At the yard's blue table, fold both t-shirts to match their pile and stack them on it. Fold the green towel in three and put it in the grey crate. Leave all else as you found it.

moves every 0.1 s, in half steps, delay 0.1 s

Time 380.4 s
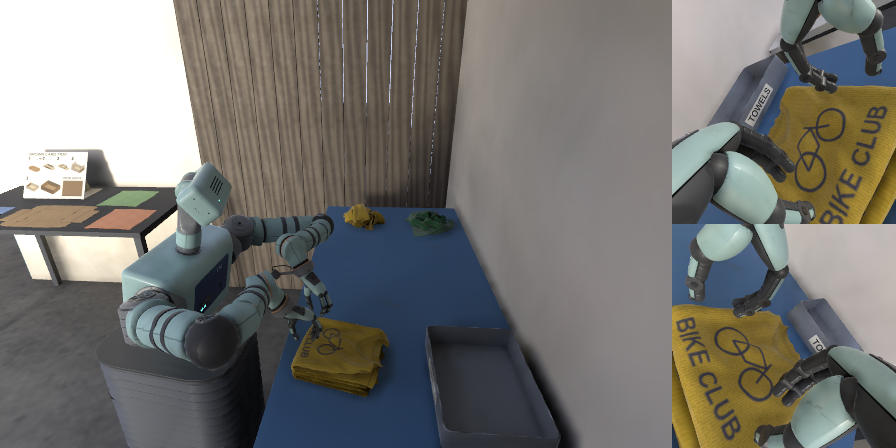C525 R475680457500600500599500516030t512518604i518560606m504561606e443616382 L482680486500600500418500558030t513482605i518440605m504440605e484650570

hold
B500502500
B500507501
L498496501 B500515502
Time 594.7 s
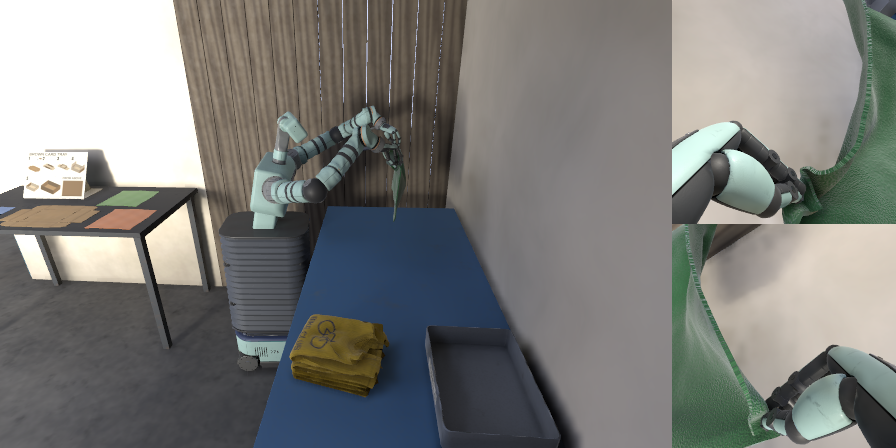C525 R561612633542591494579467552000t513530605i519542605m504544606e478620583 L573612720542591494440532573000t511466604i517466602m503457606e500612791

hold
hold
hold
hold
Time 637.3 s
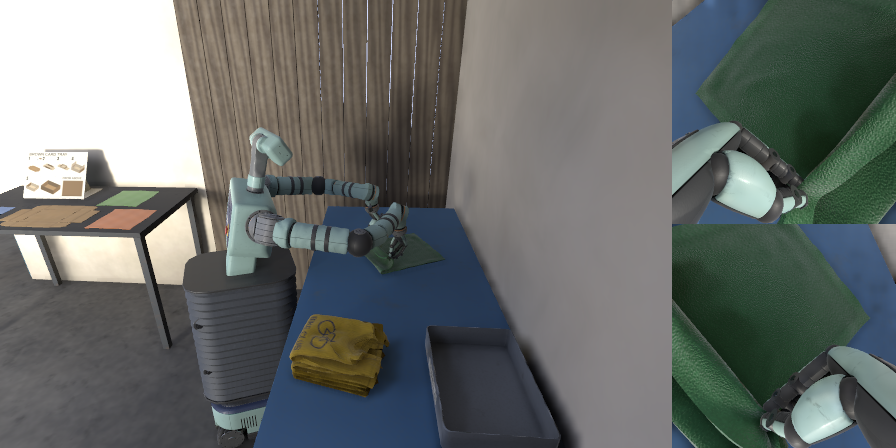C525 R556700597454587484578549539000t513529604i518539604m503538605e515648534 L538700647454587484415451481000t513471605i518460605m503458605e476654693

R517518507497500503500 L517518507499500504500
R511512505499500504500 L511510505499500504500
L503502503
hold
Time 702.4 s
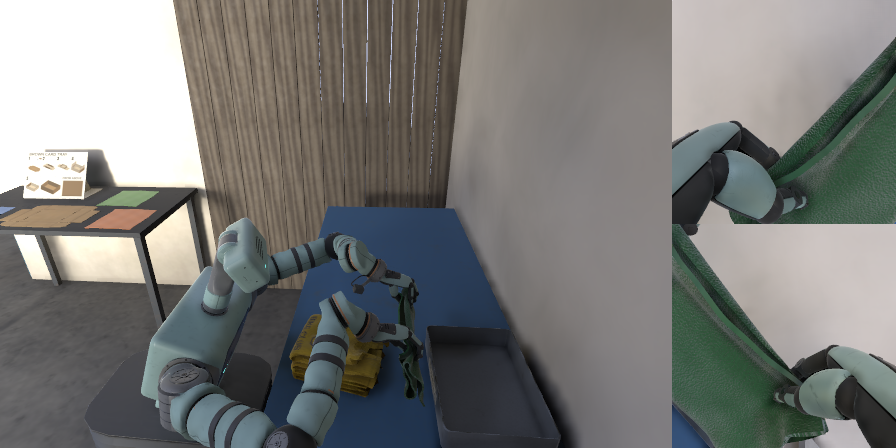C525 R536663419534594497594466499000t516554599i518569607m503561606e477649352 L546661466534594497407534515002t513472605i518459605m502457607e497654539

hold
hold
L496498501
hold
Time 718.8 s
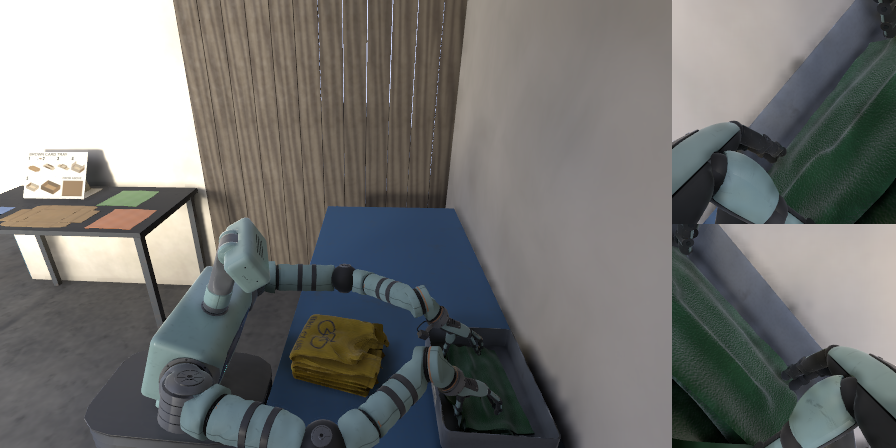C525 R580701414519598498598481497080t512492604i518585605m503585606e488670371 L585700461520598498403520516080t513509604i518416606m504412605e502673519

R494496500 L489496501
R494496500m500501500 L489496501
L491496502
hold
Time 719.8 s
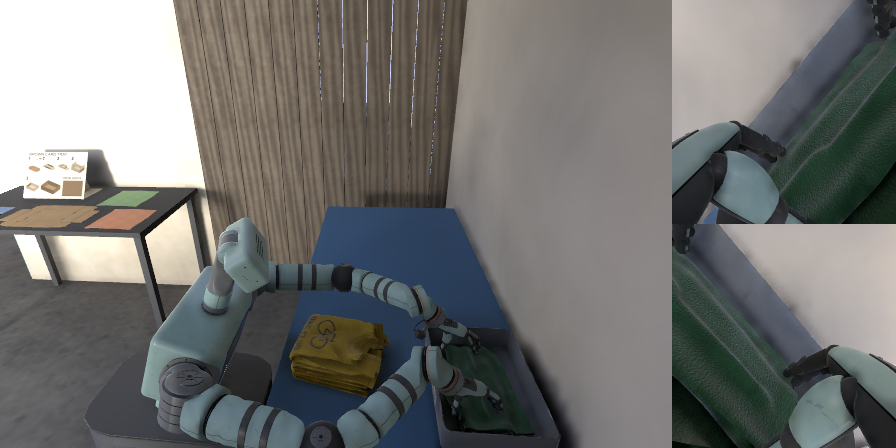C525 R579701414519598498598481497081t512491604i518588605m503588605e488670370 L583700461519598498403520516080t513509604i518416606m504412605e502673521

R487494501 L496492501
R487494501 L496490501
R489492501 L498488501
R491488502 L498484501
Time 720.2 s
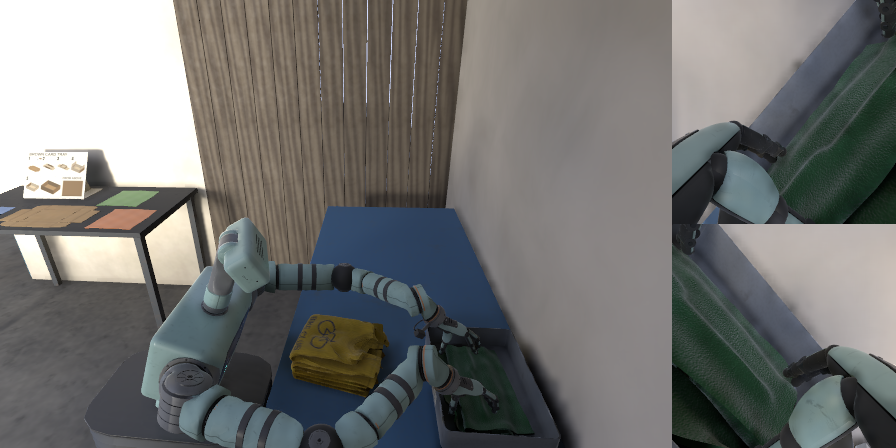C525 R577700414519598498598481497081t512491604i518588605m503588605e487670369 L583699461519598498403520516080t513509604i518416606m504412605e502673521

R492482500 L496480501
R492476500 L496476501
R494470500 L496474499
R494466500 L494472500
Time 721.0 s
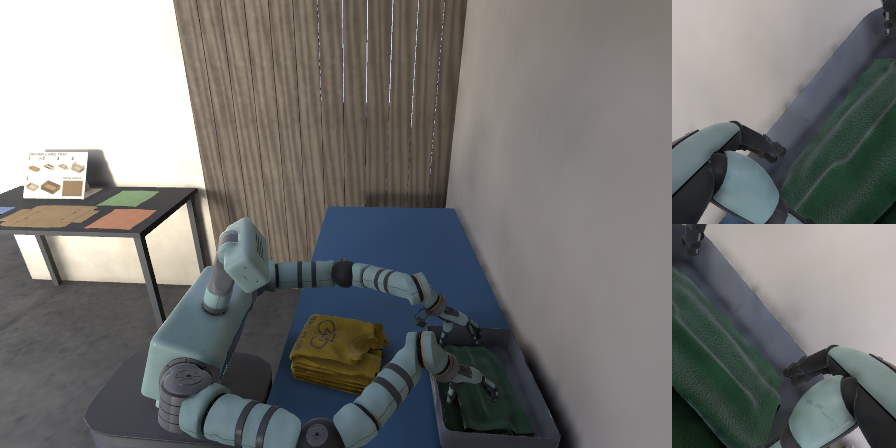C525 R575691414518598498598482497081t512491604i518588605m503588605e488664369 L583690461518598498403518516080t513509604i518416606m504412605e503668519

R496446501501500511500 L489448501501500511500
R496442501499500510500 L485444502501500511500
R496442501500500508500 L485444502502500509500
R496450501500500506500 L487452503500500506500
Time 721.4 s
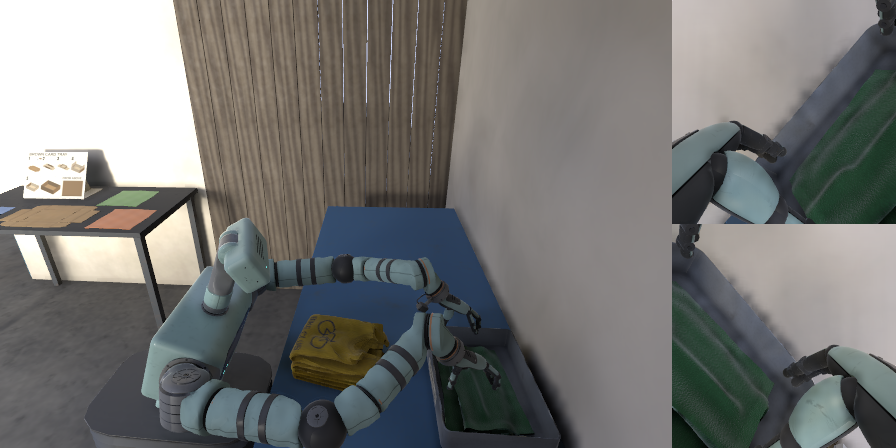C525 R575679414509600499600491497081t512491604i518588605m503588605e489657373 L580679461509600499402510517080t513509604i517416606m504412605e503661516

R496462501501500504500 L489466501501500504500
R496480501 L494482500
L496492501499500502500
hold
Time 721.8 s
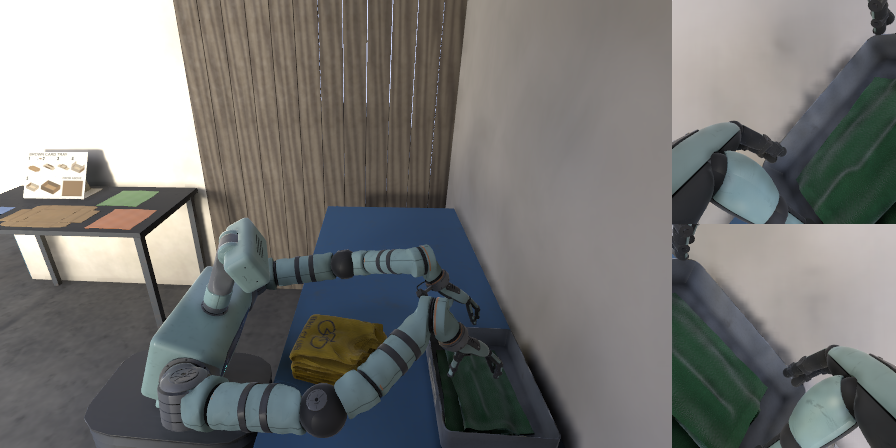C525 R574672415505600500600495497081t512491604i518588605m503588605e489653377 L579672461506600500402506517080t513509604i517416606m504412605e503656513

hold
R498506501t500506501i500497501m500497500 L498506499501500498500t500497501i500499500m500503500
R499516502t500511501i500492501m500491500 L498516499t500491501i500505500m500508500
R501526502499500498500t500514500i500488500m500488500 L498526499501500498500t500488501i500509500m500512500e498514506
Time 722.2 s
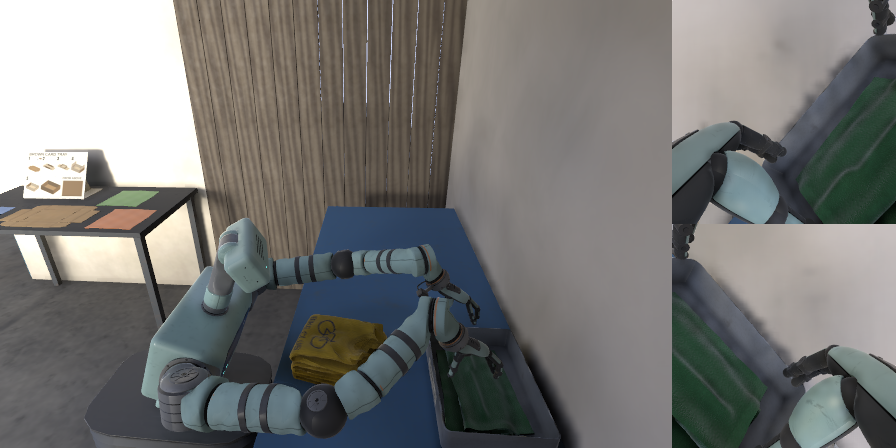C525 R575672415505600500600495497081t512492604i518588605m503588605e489653377 L579672461506600499402506517080t513509604i517416606m504413605e503657513

R501532502499500496500t500511500i500489500m500488500 L500534500499500496500t500489500m500512500
R499534502t500510499i500490499m500488500 L500534500t500491499i500508499m500512500
R499534502501500498500t500507500i500489500m500488500 L498534501499500498500t500491499i500509499m500512500
R499532502501500496500t500507500i500489500m500490500 L498532499499500496500t500489500i500510500m500507500
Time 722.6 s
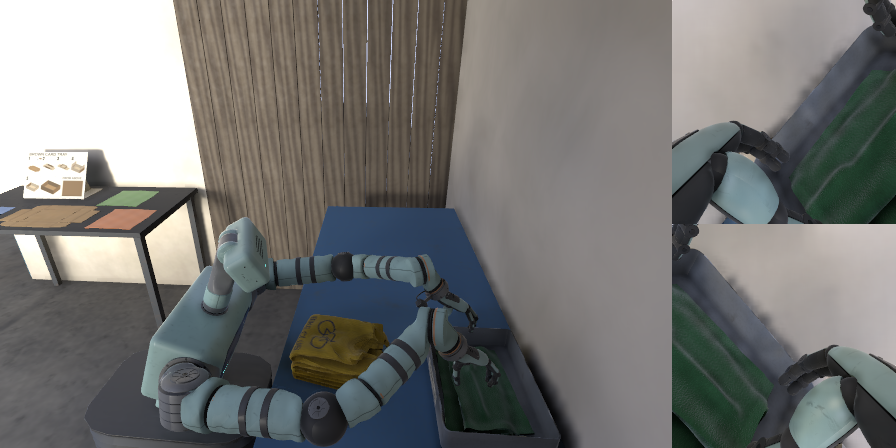C525 R576680415507600499600493497055t512506604i518574605m503574605e489657375 L580680461508600499402508517057t513496605i517426606m504426605e503660516

R499530504499500496500t500506500i500495500m500495500 L498530499t500495500i500504500m500505500
R497528503499500496500i500497500m500497500 L498528499501500498500t500496500i500505500m500503500
R498526501i500497500 L498528501499500496500t500501500i500501500m500501500
R498528499501500498500t501513498i500490498m500495499 L496526499t500491499i500507499m500503499
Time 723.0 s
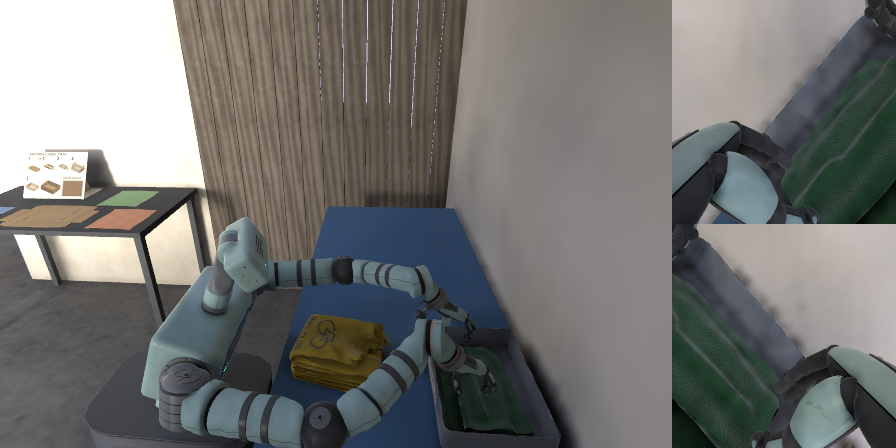C525 R576687416510599499599490497039t512513604i518565605m503565605e489662374 L580687461510600499402510517041t513487604i517434606m504435605e503665518

R498526501501500496500t500502500i500498500m500499500 L496526499499500498500t500499500i500501500m500501500
R498524501t500499500i500502500 L498524499t500492499i500506499m500503499
R496524499499500498500t500495501 L498524501501500498500t500502500i500498500m499500500
R496522501 L496524501
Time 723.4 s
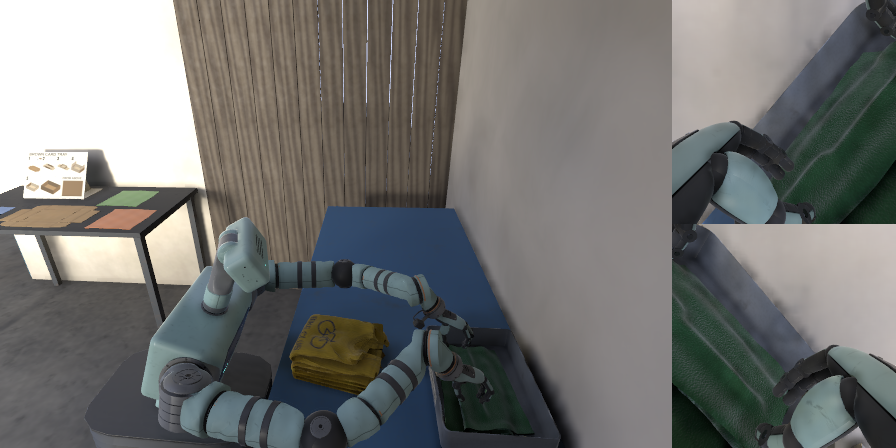C525 R576694416512599499599488497031t513518604i518561605m503562605e489666372 L580694461512599498402512517033t513483604i517438605m504437605e503669520

R496522501m500501500 L496522501501500498500m500499501
R496520501501500498500 L496520501
R496520501 L496520501499500498500
R496520499501500498500 L496518501
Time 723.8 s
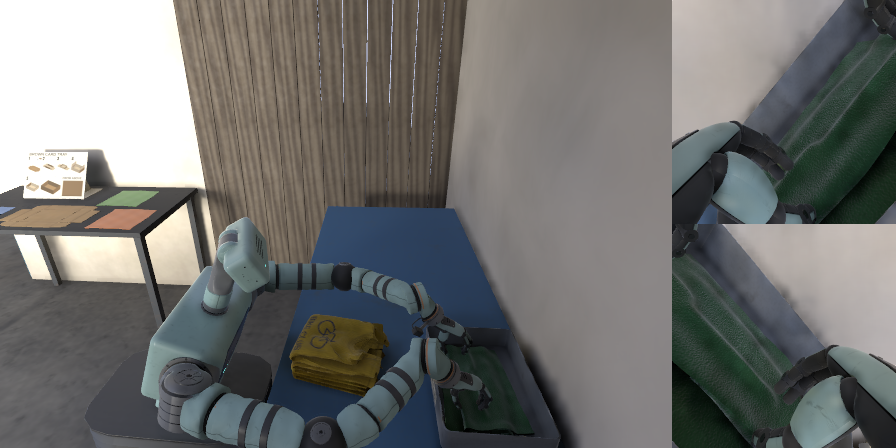C525 R576699416513599499599487497036t513515604i518563605m503564605e488669371 L580699461513599499402513517036t513485604i517436605m503436605e502673521

R494516498e500506500 L494516500
R494510500 L494512498
R496506501 L496506501501500498500
L498502501
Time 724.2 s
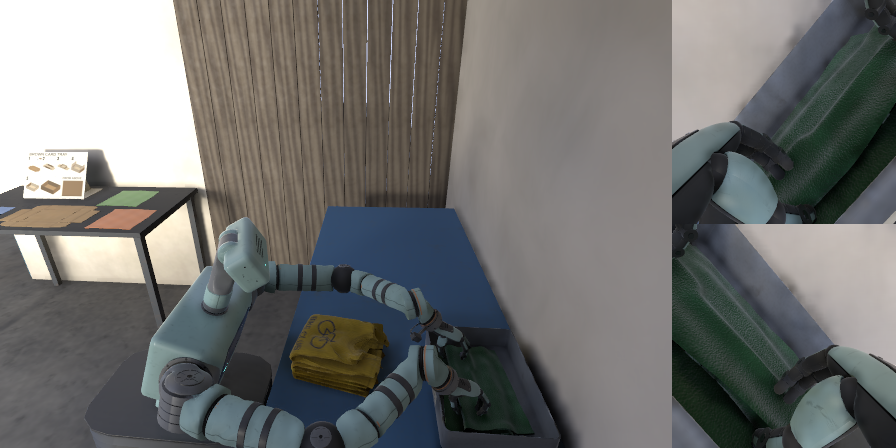C525 R576703416514599499599486497036t513515604i518564605m503564605e488670370 L580703461514599498402514517036t513485604i517436605m504436606e502675522

hold
hold
hold
R496502499 L496502501
R496506499 L496506501
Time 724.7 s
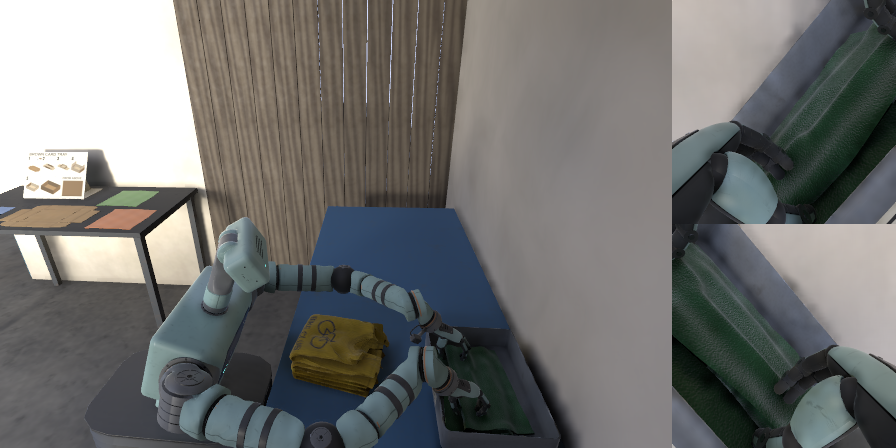C525 R576704416514599499599486497036t513515604i518564605m503564605e488671370 L580704461515599499403515517036t513485604i517436605m504436606e502676522

R498506499 L498506499
R498506501 L498504499
R496504501 L498502501
R496502499 L498502501
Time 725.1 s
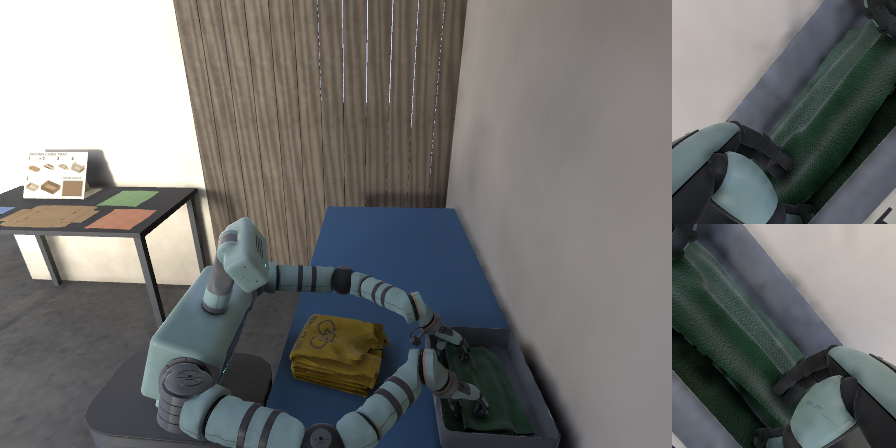C525 R576706416514599499599486497036t513515604i518564605m503564605e488672370 L580706461515599499403515517036t513485604i517436605m504436606e502677522

R498500499
hold
hold
R500498500t500503500i500498500m500497500 L498498499t500497500i500502500m500503499
Rt500505500i500496500m500495500 Lt500495500i500504500m500506499
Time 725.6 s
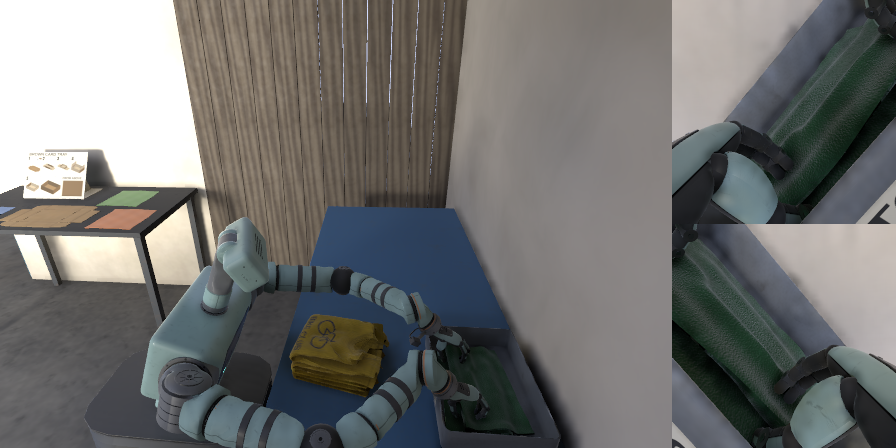C525 R576707416514599499599486497036t513515604i518564605m503564605e488672370 L580707461515599499403515517036t513485604i517436605m504436606e502677522

R500498500i500496500 L500496500m500505500
R500496500t500505500i500496500m500495500 L502496501t500496500i500504500m500504500
R500496500t500504500i500496500m500495500 Lt500497500i500504500m500504500
Rt500504500i500496500m500495500 L500496500t500497500i500504500m500505500
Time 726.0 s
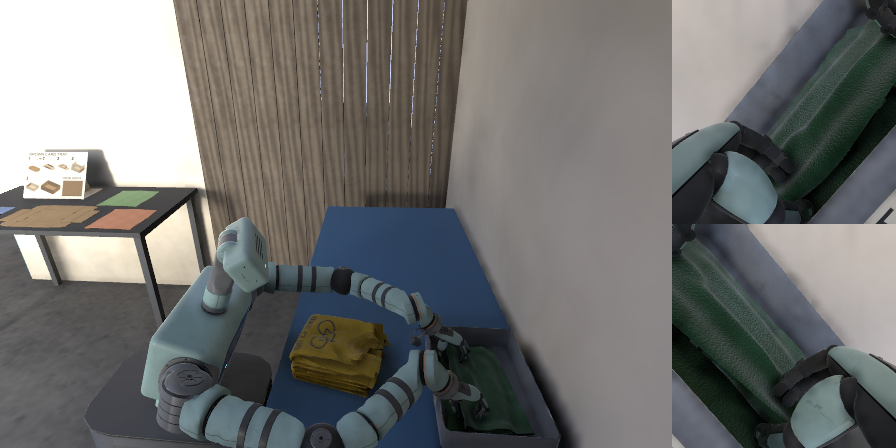C525 R576707416514599499599486497027t513520604i518560605m503560605e488672371 L580707461515599499403515517027t513481604i517440605m504441605e502677521

R500496500t500504500i500496500m500495500 Lt500497500i500504500
Rt500504500i500496500m500495500 L500496500t500497500i500504500m500505500
R500498500t500504500i500495500m500495500 Lt499497500i500504500m500505500
R500498500t500504500i500495500m500495500 L500496500t499496500i500504500m500505500
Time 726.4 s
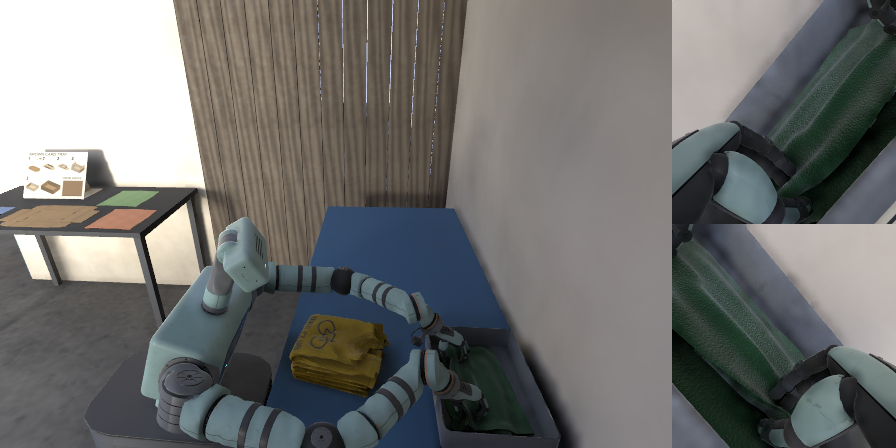C525 R577706416514599499599486497019t513524605i518556605m503555605e488672371 L581707461515599499403515517021t513478604i517444605m504445605e502677521

Rt500504500i500495500m500494500 Li500505500m500505500
R500498500t499505500i500495500m500494500 L500498500t500495500i500505500m500506500
Rt499505500i500494500m500494500 L500498500t500495500i500505500m500506499
R500498500t499505500i500494500m500493499 Lt500494500i500506500m500507499
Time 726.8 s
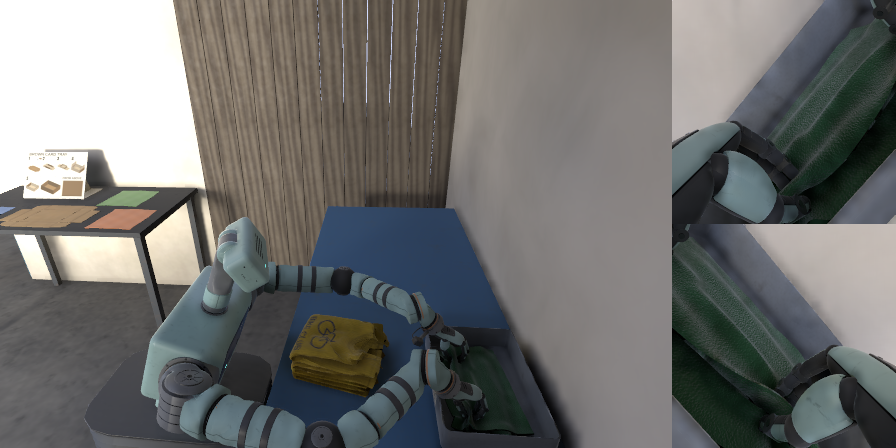C525 R578706416514599499599486497011t513528605i518551606m503550606e488672372 L581706461515599499403515517015t513477605i517448606m504449606e502676520

Rt500507500i500493500m500493499 Lt500492500i500506500m500507499
Rt500505499i500493499m500492499 L498498501t500497499i500507499m500507499
Rt500503499i500492498m500492499 Li500509499m500502499
Rt500507498m500497498 Li500509498
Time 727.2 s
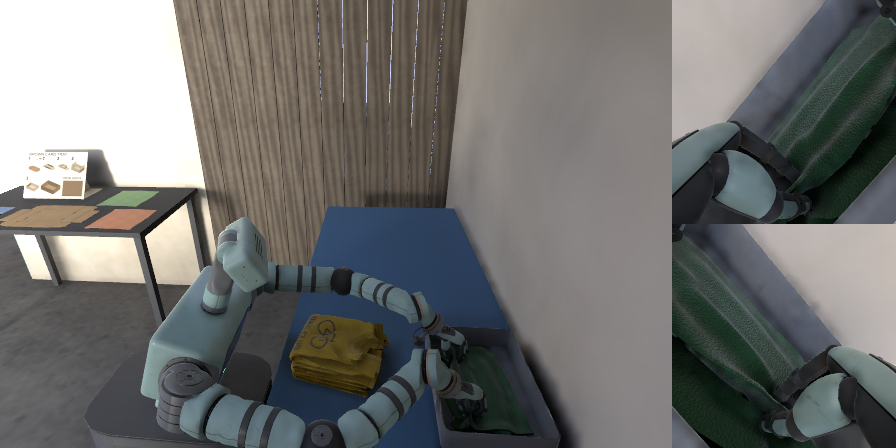C525 R578706416514599499599486497005t513528606i518547607m503546607e488672372 L581706461515599499403515517012t513477606i517451606m504453607e502676520

Rt502522493i498488496m501493496
Rt504535485i497481491m501490493 Lt501480495i499510496m500508497
Rt505542476i497474485m501486491 Lt503466487i498518490m500512494
Rt506542476m502485491 Lt505458479i498524486m501516492
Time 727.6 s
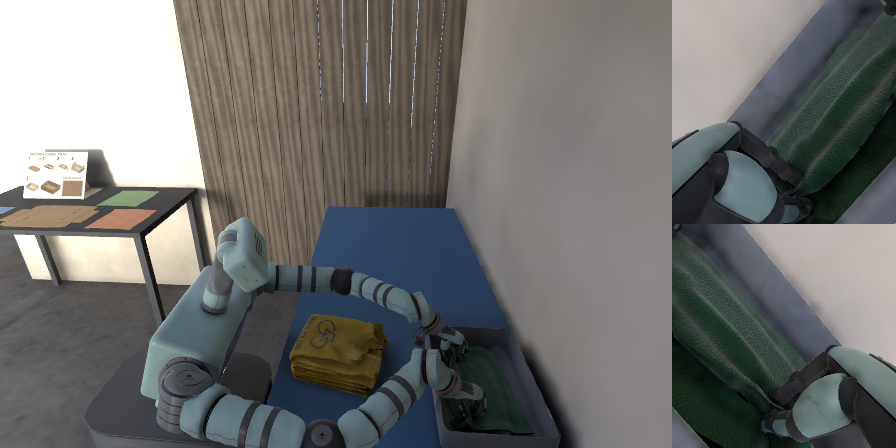C525 R578706416514599499599486497002t513529606i518544606m503544606e488672372 L581706461515599499403515517011t513478605i518456606m504453606e502676520

Rm502486492
Ri497474485
Lt505461479i498524486
Li498525486m502514492
R498496499 L500496500
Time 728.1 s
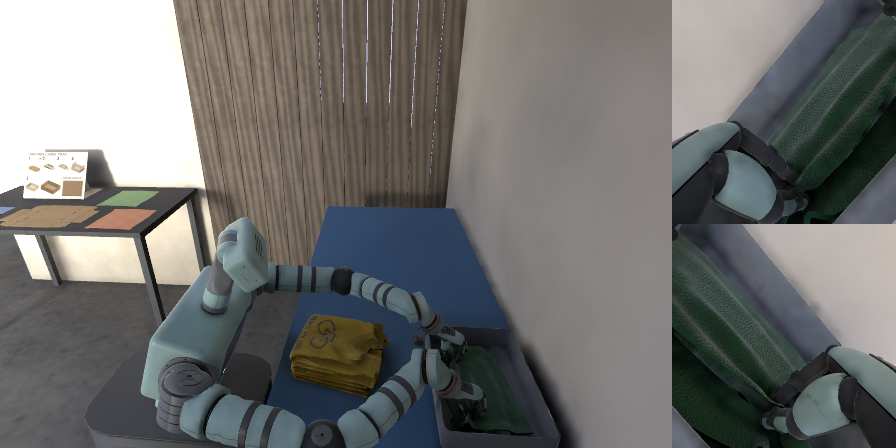C525 R578706416514599499599486497001t513530606i518544606m503544606e488672372 L581706461515599499403515517005t513474605i517456606m502456605e502676520

R498494499 L500492500
R498492499 L498490501
R496486499499500498500 L496486501
R496484499 L496484501
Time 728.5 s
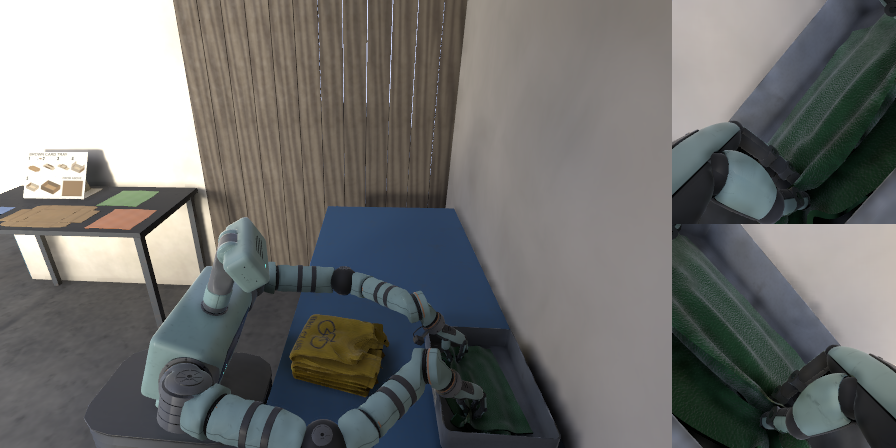C525 R578706416514599499599486497001t513530606i518544606m504544606e488671372 L582706461515599499403515517005t514474605i518456606m505456606e502676520

R496482499501500498500 L498482501501500498500
R498480501501500498500 L498480499
R498478501 L498478499499500498500
R498478499501500498500 L498476499499500496500
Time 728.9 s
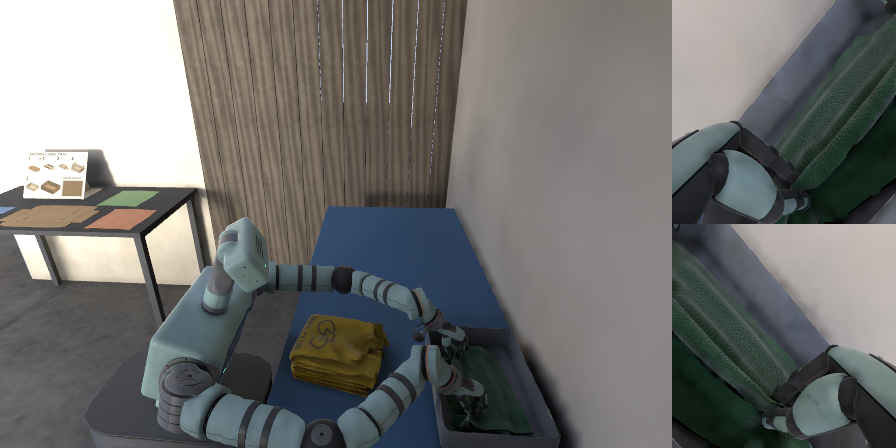C525 R578702416515599498599484497001t513530606i518544606m504544606e488670372 L582702461516599499403516517005t514473605i518456606m505456606e502675520

R498480499 L498480501
R498484499499500498500 L498484501
R498490499
Lt504461479
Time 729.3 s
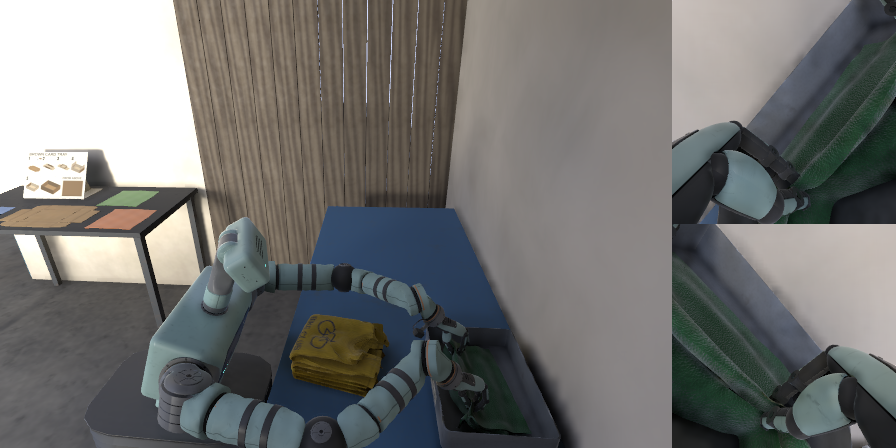C525 R578699416517599498599483497001t513531606i518544606m504544606e488668372 L582698461517598498403517517005t514473605i518456606m505456606e502673520

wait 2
Li497526486
hold
R496498501 Li497526485m500515492
R496502501 L496502501i497526485
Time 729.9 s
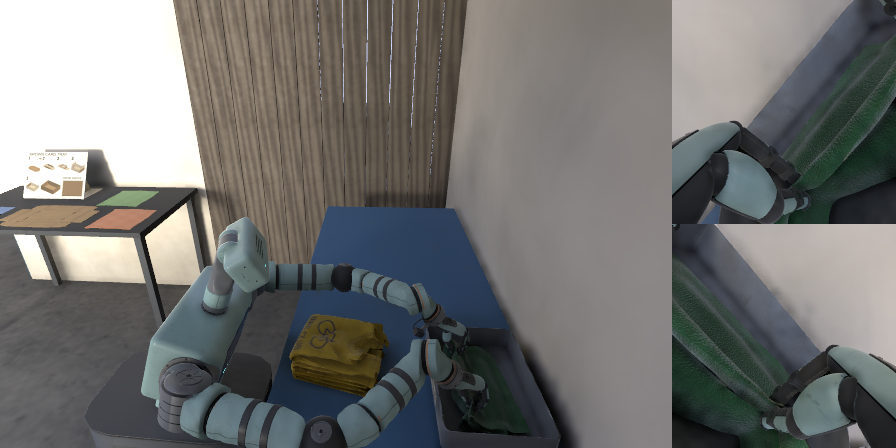C525 R578698416517599498598483497001t513531606i518544606m504544606e488668372 L582698461517598498403517517005t514473605i518456606m505456606e502673520

R496508501 L496508501m500515492
R496512501501500502500 L496512501499500502500t505460478i497526485
R494514500 L496514501m502515492e502502494
R496514501 L496512501499500502500
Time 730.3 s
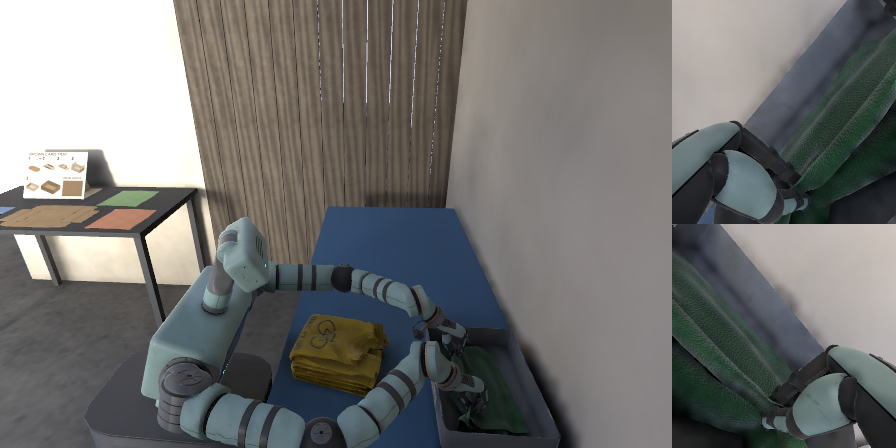C525 R578700416516599498599484497001t513531606i518544606m504544606e488669372 L582701461517599498403517517004t513474605i518457606m503456606e502674521

R498512499 L496510499
R498510499499500502500 L498512499m501515491
R498510499 L500512500
R500510500 L500510500
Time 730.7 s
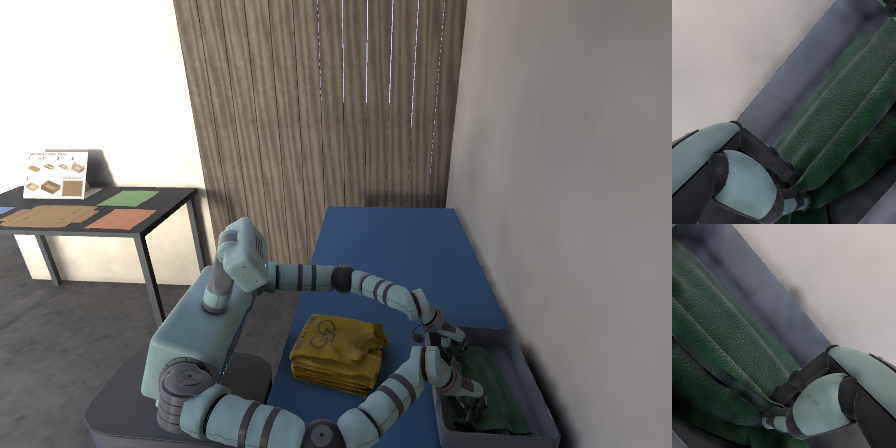C525 R578704416515599498599485497001t513531606i518544606m504544606e488671372 L582704461516599498403516517004t514474605i518457606m503457606e502675521

R501508498 L502506501
R501506498 L502504501501500502500
R500504500 L500504500
R500502500
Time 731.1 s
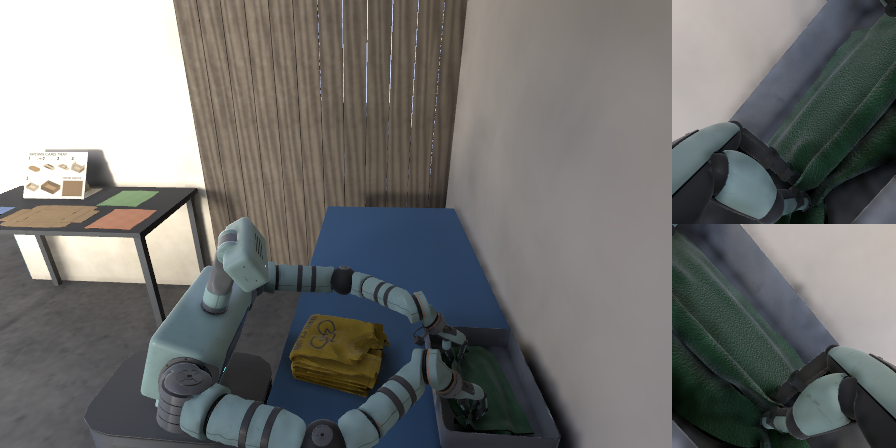C525 R578706416515599498599485497001t513531606i518544606m504544606e488672373 L582706461515599498403515517004t514474605i518457606m504457606e502675520

hold
hold
Rt505539477i497475486m501486492 Lt504460479i497525486m501514492
Rt503526487i498487493m500496496 Lt502473488i499513493m500504496
Rt500499498i500510501m500512500 Lt500497498i500491500m500488500
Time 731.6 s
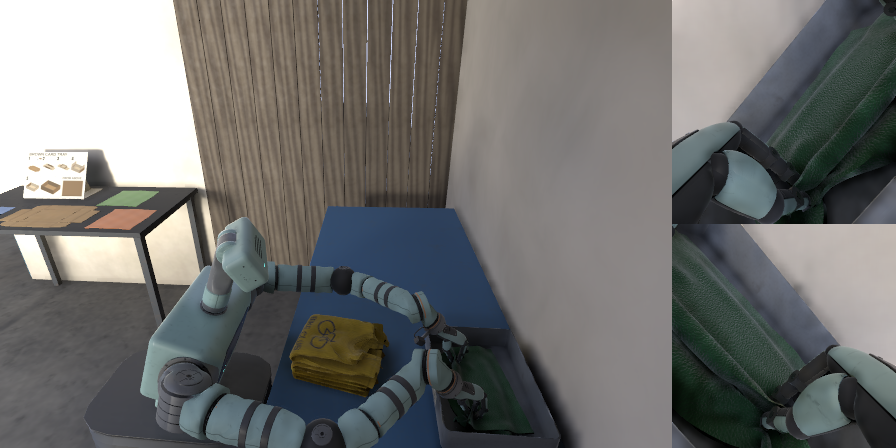C525 R579706416515599498599485497001t513531606i518544606m503544606e489672373 L582706461515599499403515517004t514474605i518457606m504457606e502676519

Rt500481499i501521499m500523500 Lt499513499i501479500m500477500
Rt501477499i503520499m501520499 Lt499517499i503477499m501480499
R498500499t500476499i502522498m501520499 Lt499519499i503478498m501480498
Rt500483498i502515497m501514498 Lt500514499i502484497m501486498
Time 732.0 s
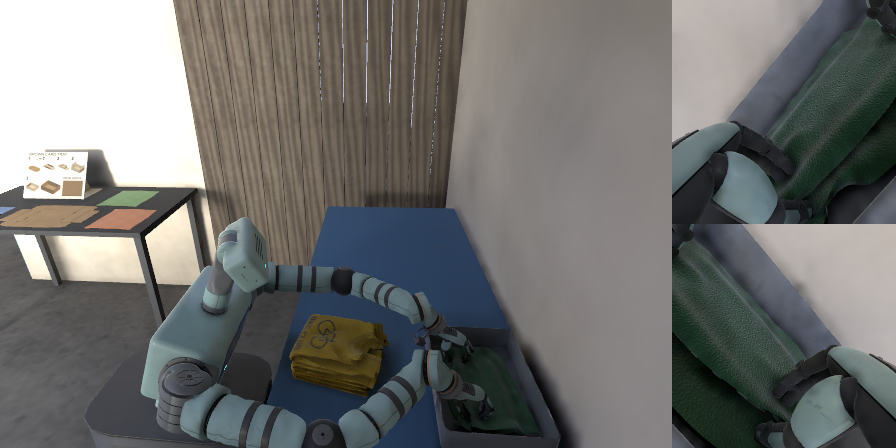C525 R579707416515599498599485497034t513516604i518562605m504563605e489672373 L583707461515599499403515517034t513484604i517437605m504438605e502676519

Rt500488498i501511498m500511499 Lt500510499i502489498m500489499
Ri500503500 Li500498500m500497500
Rt501511501i499491502m500496501 Lt500491500i499508501m499503501
Rt502528498i499480500m500488500 L498498501t501475497i498518500m500509500
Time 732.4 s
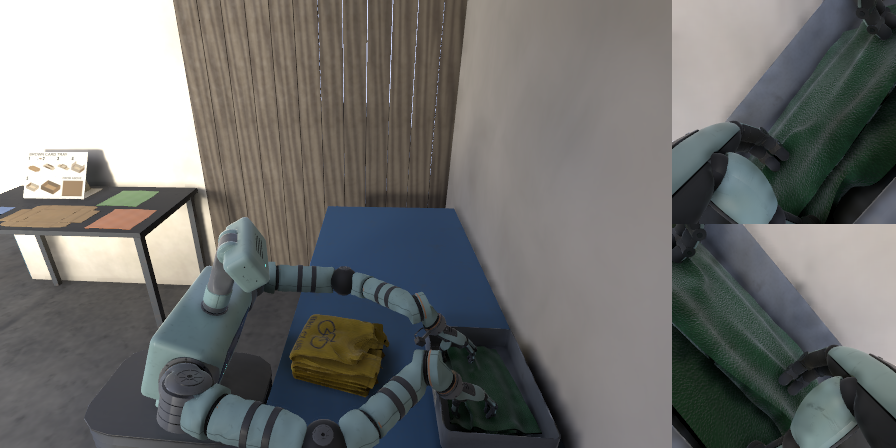C525 R579707416515599498599485497057t513505602i519574604m504575604e489672373 L583707461515599499403515517055t513494603i519426604m504426604e502676519

Rt503540491i499473496m500484499 Lt503463492i499525497m500513499
Rt503534490i499478495m500487498 Lt503466490i499522496m500513498
Rt501518493i499486496m500489498 Lt502482495m500510499
R496498499t500505500i500493499m500493500 L496498499t500497500i500506499m500506500
